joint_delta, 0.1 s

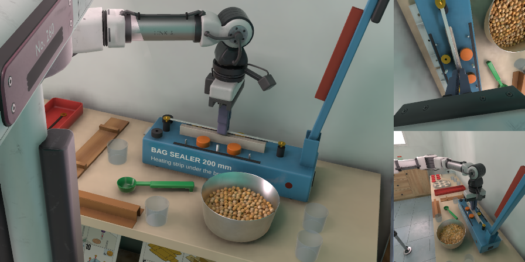R joints -3 90 89 82 -89 -91 26, 707 -363 110, 1 0 -100, -96 27 -1, 5. Torso joints 609. Base. Camera -300 -310 710, 85 0 -52, 4 -100 7

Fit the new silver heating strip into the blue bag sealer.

R500494509500504510500495 T506 B500500500
